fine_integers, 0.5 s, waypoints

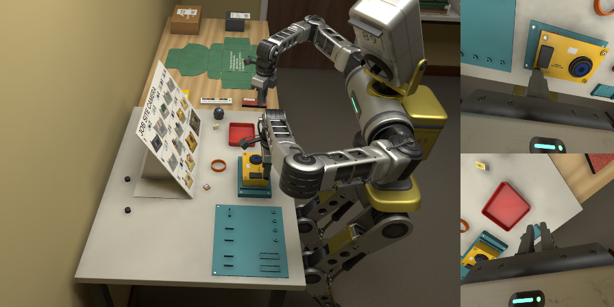R 360 -272 123, 0 0 -100, -50 -87 0, 14. L 351 68 82, 0 0 -100, 2 -100 0, 0. Base. Camera 476 947 942, 0 -75 -67, -100 -3 4
35951,-27161,12303,30326,-8083,-5,1400,35132,6781,8202,31387,250,-12,0,0,0,0

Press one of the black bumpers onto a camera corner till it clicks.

35952,-27165,12300,30298,-8105,30,1400,35076,6820,6277,31399,260,15,0,9,-3,-4
